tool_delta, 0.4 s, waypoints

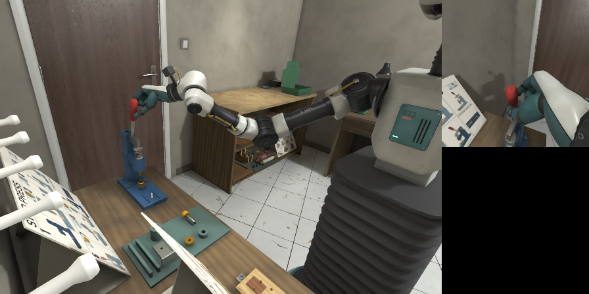R -271 241 746, -62 73 -29, -69 -33 65, 8, tips 15 31 124, 15 62 126, 7 45 62, -10 43 56, -22 42 51. Base. Camera 559, 3 42 90, 100 -7 0

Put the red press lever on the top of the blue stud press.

R499499501500499502492t500510497i502490497m500500500r500500500l500500500 B500500500
